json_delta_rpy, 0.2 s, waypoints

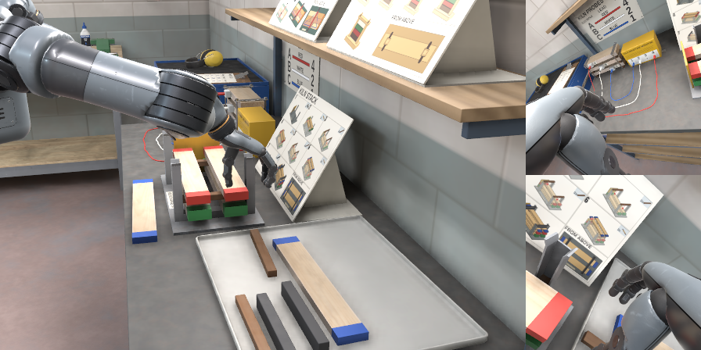R 550 -284 144, 0 0 -100, 83 -56 0, 70, tips 17 4 123, 27 90 125, 6 90 125, -16 90 121. L 481 397 337, 0 0 -100, -100 0 0, 96, tips 17 13 122, 29 -106 123, 6 -107 125, -18 -107 121. Camera -331 -1139 625, 69 63 -36, 67 -74 0

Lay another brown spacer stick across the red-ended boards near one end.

{"right": {"position": {"x": -17.4, "y": -29.6, "z": -38.1}, "rotation": {"roll": -0.5, "pitch": 0.0, "yaw": -0.5}, "thumb": {"thumb_x": -0.1, "thumb_y": 0.1, "thumb_z": 0.0}, "index": {"index_x": -0.3, "index_y": -0.2, "index_z": 0.0}, "middle": {"middle_x": 0.0, "middle_y": -0.1, "middle_z": 0.0}, "ring": {"ring_x": -0.4, "ring_y": 0.1, "ring_z": 0.0}}, "left": {"position": {"x": 0.0, "y": 0.4, "z": 0.0}}}
